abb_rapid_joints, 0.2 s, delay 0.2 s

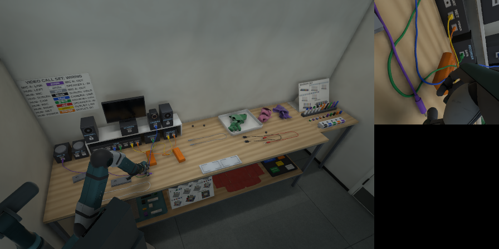R joints 87 31 125 -21 -43, 80 -528 34, -39 -29 -87, 60 -80 0, 14, tips 17 26 107, 17 68 108, 6 43 74. Torso joints 575. Base. Camera -524 179 1282, 31 -69 -66, -90 -43 3
MoveAbsJ [86.5,30.6,125.1,-21.4,-43.0], vmax, fine, tool0;
g_MoveTo 14.5;
Set_thumb [17.0,26.2,106.6];
Set_index [17.4,67.9,107.7];
Set_middle [6.3,43.4,74.2];
Set_torso [575.1];
Set_base [0.0,0.0,0.0];

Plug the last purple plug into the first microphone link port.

MoveAbsJ [86.9,35.5,124.2,-25.7,-43.6], vmax, fine, tool0;
g_MoveTo 14.3;
Set_thumb [17.0,26.4,106.6];
Set_index [17.5,68.4,107.1];
Set_middle [6.3,43.6,73.9];
